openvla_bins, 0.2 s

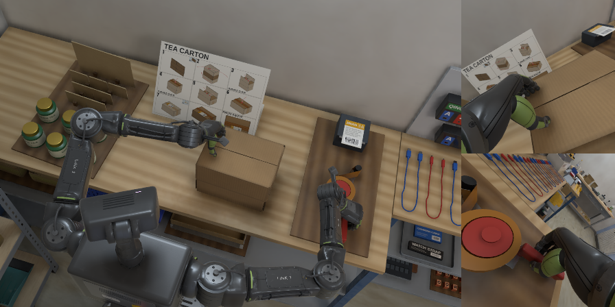R 406 229 1696, -7 52 85, 99 13 0, 17, tips 16 29 124, 21 61 125, 4 61 125, -13 59 122, -28 58 109. L -44 -32 1625, 17 53 83, -31 83 -47, 66, tips 16 -9 124, 21 -90 126, 4 -91 125, -12 -89 121, -28 -93 108. Base. Camera 1582, 7 -52 -85

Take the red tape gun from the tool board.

122 147 117 128 130 132 6 128 128 128 128 127 128 128 127 128 128 128 128 128 128 128 128 128 128 128 128 128 189 128 128 128 128 128 128 128 128 128 128 128 128 128 128 128 128 128 128
